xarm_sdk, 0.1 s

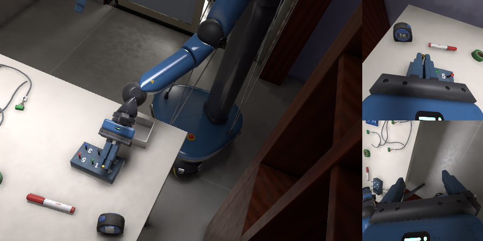R 612 -19 202, 41 28 -87, -10 -93 -35, 94. L 608 572 76, 50 74 -45, 84 -55 4, 8. Camera 654 1027 884, -30 -55 -78, -95 28 17
right.set_servo_cartesian([611.8, -19.5, 201.8, -158.0, -20.9, -14.3])
right.set_gripper_position(850)
left.set_servo_cartesian([607.8, 572.0, 76.2, 174.8, -63.2, 61.4])
left.set_gripper_position(72)

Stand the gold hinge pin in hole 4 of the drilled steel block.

right.set_servo_cartesian([611.8, -19.4, 201.7, -158.0, -20.9, -14.3])
left.set_servo_cartesian([607.2, 571.5, 73.8, 175.9, -63.3, 60.0])
left.set_gripper_position(51)
